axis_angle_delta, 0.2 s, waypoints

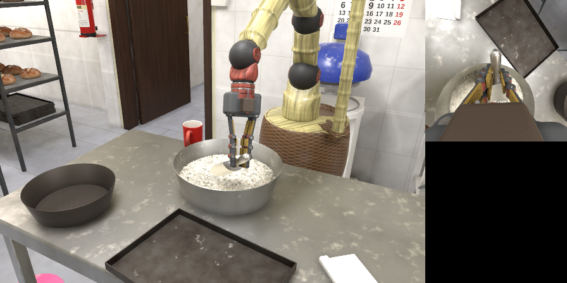R 508 491 1114, 16 35 -92, 99 -1 17, 18. Camera 808 1249 1550, -26 -87 -42, -96 29 -1

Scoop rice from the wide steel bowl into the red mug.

position: 0.2 -1.4 -3.2; rotation: 0.14 0.71 -0.69 0.3; gripper: 0.0
